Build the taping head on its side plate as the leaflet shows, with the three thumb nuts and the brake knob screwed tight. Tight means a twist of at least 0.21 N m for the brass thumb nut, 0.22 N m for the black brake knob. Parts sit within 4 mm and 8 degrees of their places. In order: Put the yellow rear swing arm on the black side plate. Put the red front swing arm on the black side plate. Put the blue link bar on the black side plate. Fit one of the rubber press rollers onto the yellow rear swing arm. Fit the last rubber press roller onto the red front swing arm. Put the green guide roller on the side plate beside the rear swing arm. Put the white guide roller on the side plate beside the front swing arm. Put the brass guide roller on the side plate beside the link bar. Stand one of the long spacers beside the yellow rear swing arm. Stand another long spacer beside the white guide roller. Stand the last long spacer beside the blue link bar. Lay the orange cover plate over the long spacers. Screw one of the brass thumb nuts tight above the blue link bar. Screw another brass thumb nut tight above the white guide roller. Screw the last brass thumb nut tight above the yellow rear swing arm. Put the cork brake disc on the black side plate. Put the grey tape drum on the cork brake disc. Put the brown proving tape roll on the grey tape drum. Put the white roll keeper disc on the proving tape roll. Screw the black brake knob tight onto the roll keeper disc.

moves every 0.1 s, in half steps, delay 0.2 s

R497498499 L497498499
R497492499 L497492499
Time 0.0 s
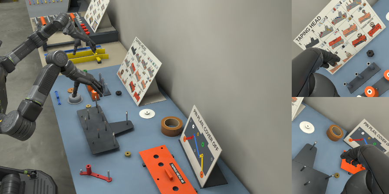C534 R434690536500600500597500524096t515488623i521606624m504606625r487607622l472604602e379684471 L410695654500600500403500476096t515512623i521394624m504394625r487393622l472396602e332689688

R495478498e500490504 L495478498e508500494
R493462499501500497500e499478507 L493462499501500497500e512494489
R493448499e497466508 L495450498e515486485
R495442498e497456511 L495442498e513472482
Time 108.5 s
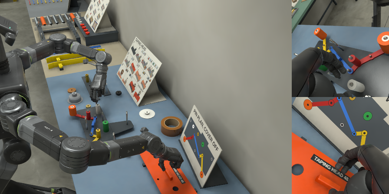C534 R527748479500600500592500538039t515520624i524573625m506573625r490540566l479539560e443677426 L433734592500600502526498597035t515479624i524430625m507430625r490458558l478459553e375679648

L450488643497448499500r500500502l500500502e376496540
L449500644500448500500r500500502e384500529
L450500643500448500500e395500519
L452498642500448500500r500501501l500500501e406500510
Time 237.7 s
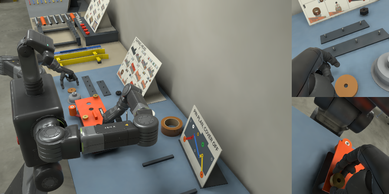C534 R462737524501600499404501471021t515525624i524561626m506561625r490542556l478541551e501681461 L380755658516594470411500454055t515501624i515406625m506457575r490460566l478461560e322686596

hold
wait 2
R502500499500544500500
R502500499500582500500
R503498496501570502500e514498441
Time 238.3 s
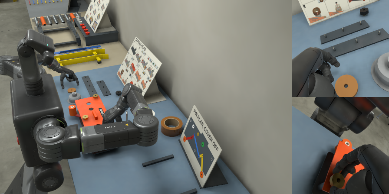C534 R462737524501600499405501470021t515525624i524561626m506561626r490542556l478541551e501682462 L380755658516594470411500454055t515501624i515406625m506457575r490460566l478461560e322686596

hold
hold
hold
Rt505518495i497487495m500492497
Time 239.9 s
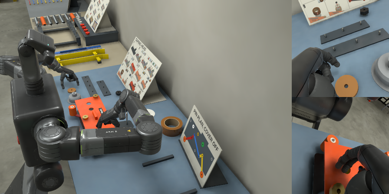C534 R456737523501600500400501509057t512505624i524578625m506578625r490541560l478540554e504682451 L381755658516594470411500454055t515501624i515406625m506457575r490460566l478461560e322686596

R477498525t500508500e494496532
R491498534t496509500r500500502e493496535
R505498536503500501500t493508500r500500502l500500501e493498531
R520500535t485506500
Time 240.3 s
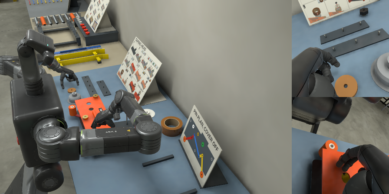C534 R451737523501600499400501510058t524506624i524580625m506579625r490541564l478540558e503682453 L380755657516594470411500454055t515501624i515406625m506457575r490460566l478461560e322686596

R534500525t484498501
R543504509t484491501
R539504489t489485501
R529502469t495484500
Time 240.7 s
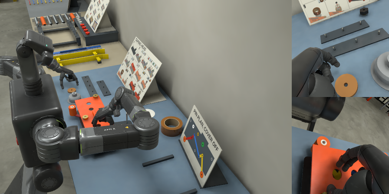C534 R451737528500600500401500510040t523525623i524580625m506579625r490541565l478540559e502682458 L380755657516594470411500454055t515501624i515406625m506457575r490460566l478461560e322687596

R512500462t500488500
R495500464t503493500
R482500473t506500501
R474498484t507505501e501492497
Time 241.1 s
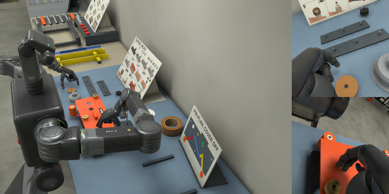C534 R458737525500600500400500510057t508508623i524580625m506579625r490541565l478540559e503682452 L381755658516594470411500454055t515501624i515406625m506457575r490460566l478461560e321686596

R471498497t506507501
R472498510t504510500
R478498523t500512500
R489498535t496513500
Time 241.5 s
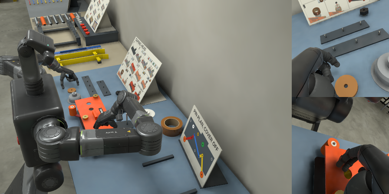C534 R454738522501600500400501510062t516502624i524580625m506579625r490541565l478540559e504681451 L381755658516594470411500454055t515501624i515406625m506457575r490460566l478461560e322686596

R504498538t493510500
R518500535t487506500
R534502523t486498500
R541502506t487491501
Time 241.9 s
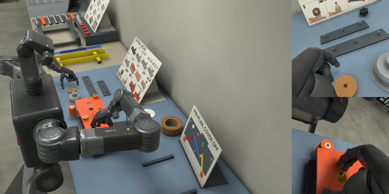C534 R450737526500600500401500510046t527519624i524580625m506579625r490541565l478540559e503682456 L380755657516594470411500454055t515501624i515406625m506457575r490460566l478461560e322687596

R538502487t492487501
R530502471t497485501e506494477
R518500470t502488500
R507498483t505493500
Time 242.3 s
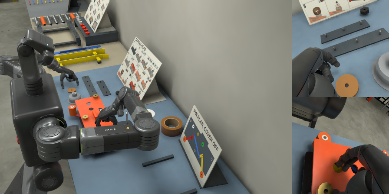C534 R456737529500600500400500510045t508519624i524580625m506579625r490541565l478540559e503683456 L380755658516594470411500454055t515501624i515406625m506457575r490460566l478461560e321686596

Rt506497500
Rt505503500
Rt503506500
Rt502507500
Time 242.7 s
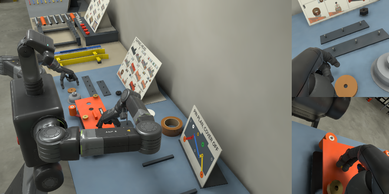C534 R458738525500600500400500509058t512507624i524580625m506579625r490541565l478540559e503682452 L380755657516594470411500454055t515501624i515406625m506457575r490460566l478461560e322686596

Rt502507500
R497498490t502507500
R489498479
R480500474t502508500
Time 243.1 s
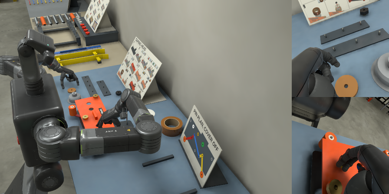C534 R458738525500600500400500510055t514510624i524580625m506579625r490541565l478540559e503682453 L381755658516594470411500454055t515501624i515406625m506457575r490460566l478461560e322686596

R471500479
R466498495t502511500
R468498512t500511500
R477498525t498510500
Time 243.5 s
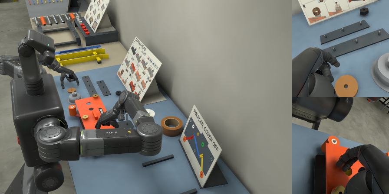C534 R455738522501600500400501510056t516509624i524580625m506579625r490541565l478540559e504682450 L381755658516594470411500454055t515501624i515406625m506457575r490460566l478461560e322686596

R491500534t495507500
R507500535t493502500
R522500529t492497500
R532500517t493494500e498496513
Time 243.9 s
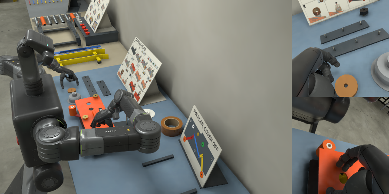C534 R450738525500600500400500510043t521522624i524580625m506579625r490541565l478540559e503682455 L380755658516594470411500454055t515501624i515406625m506457575r490460566l478461560e322686596

R537502501t495491500
R535502484t498489500
R526500473t501488501
R513500464t504489501
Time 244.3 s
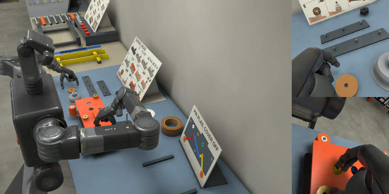C534 R454738529500600500400500509041t511523623i524580625m506579625r490541565l478540559e502682457 L380755658516594470411500454055t515501624i515406625m506457575r490460566l478461560e321687596

R498500462t507493501
R483500468t509498501
R471500479t509502500
R468500494t506505500
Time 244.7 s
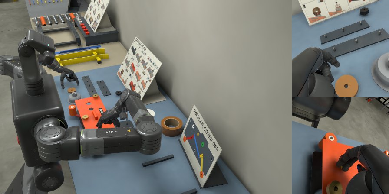C534 R458738525500600501400500509056t508509624i524580625m506579625r490541565l478540559e504682451 L381755658516594470411500454055t515501624i515406625m506457575r490460566l478461560e321686596

R470500511t503507500e495496525
R482500525t500508500e493494535
R492498533t496508500
R507498535t494507500
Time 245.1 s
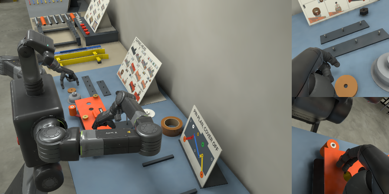C534 R452738522500600500400500510057t520507624i524580625m506579625r490541565l478540559e504682452 L380755657516594470411500454055t515501624i515406625m506457575r490460566l478461560e322687596

R522500534t488503500
R535502520t487497500
R543502505t487491501
R540502486t492487501
